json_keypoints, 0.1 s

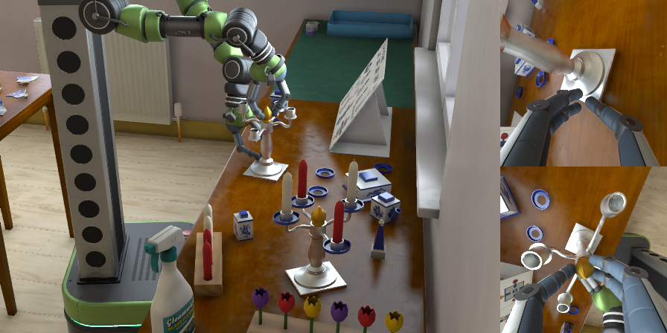R 404 -278 903, -1 1 -100, -99 -12 1, 19, tips 0 -19 145, 12 16 146, -12 18 146. L 389 -221 755, 47 -54 -70, -78 13 -62, 4, tips 0 11 146, 12 -10 146, -12 -10 146. Base. Camera 291 -1853 1578, 4 88 -47, 100 -5 0
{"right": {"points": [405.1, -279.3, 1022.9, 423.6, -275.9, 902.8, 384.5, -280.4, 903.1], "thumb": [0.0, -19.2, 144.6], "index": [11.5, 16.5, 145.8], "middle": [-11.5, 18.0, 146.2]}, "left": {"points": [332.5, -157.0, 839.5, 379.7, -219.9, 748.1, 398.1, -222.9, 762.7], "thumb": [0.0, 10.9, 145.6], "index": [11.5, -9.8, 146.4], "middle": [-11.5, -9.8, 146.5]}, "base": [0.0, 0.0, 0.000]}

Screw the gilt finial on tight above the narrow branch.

{"right": {"points": [406.2, -277.8, 1023.2, 423.8, -267.5, 903.1, 386.5, -287.4, 903.4], "thumb": [0.0, -21.7, 144.6], "index": [11.5, 18.5, 145.9], "middle": [-11.5, 20.0, 146.3]}, "left": {"points": [331.2, -155.0, 834.1, 370.9, -216.0, 736.5, 403.1, -221.4, 761.7], "thumb": [0.0, 28.3, 150.5], "index": [11.5, -10.2, 146.5], "middle": [-11.5, -10.3, 147.2]}, "base": [-0.1, -0.2, 0.000]}
